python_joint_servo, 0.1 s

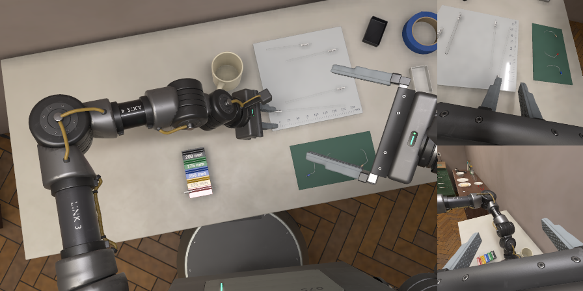R joints 107 47 -40 141 -65 7 -55, 385 -93 1363, 42 84 -34, 89 -33 31, 110. L joints 84 16 -105 102 -32 -4 -99, 470 -83 913, -1 -68 -73, -100 0 1, 32. Torso joints 751. Camera 295 61 1886, 12 -1 -99, -10 -99 -1
right.servo_j([1.863, 0.826, -0.700, 2.464, -1.130, 0.124, -0.956])
right.gripper.move(0.110)
left.servo_j([1.458, 0.273, -1.832, 1.778, -0.558, -0.065, -1.736])
left.gripper.move(0.032)
torso.move(0.751)

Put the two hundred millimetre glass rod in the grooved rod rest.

right.servo_j([1.864, 0.825, -0.700, 2.465, -1.130, 0.124, -0.954])
left.servo_j([1.456, 0.199, -1.821, 1.667, -0.564, -0.025, -1.742])
